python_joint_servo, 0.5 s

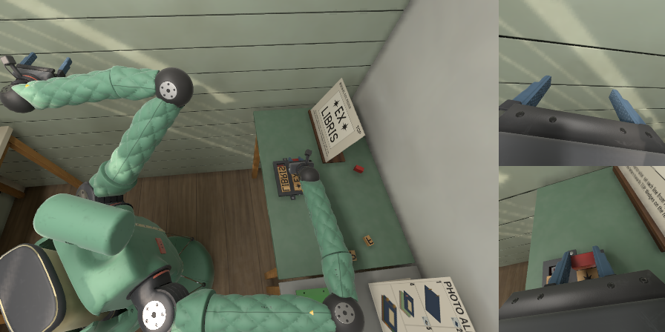R joints 108 44 -114 103 -78 26 -2, 875 -87 926, 43 64 -64, 83 -56 0, 40. L joints 129 -7 53 142 121 95 -106, 240 669 1345, 67 74 -7, 73 -67 -10, 110. Torso joints 511. Base. Camera 298 -349 1947, 32 33 -89, 76 -65 4
right.servo_j([1.887, 0.771, -1.986, 1.796, -1.365, 0.461, -0.038])
right.gripper.move(0.040)
left.servo_j([2.246, -0.122, 0.930, 2.486, 2.117, 1.665, -1.847])
left.gripper.move(0.110)
torso.move(0.511)
base.move(0.000, 0.000, 0.000)

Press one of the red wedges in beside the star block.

right.servo_j([1.878, 0.760, -2.016, 1.791, -1.377, 0.434, -0.035])
right.gripper.move(0.030)
left.servo_j([2.246, -0.122, 0.929, 2.485, 2.116, 1.665, -1.846])
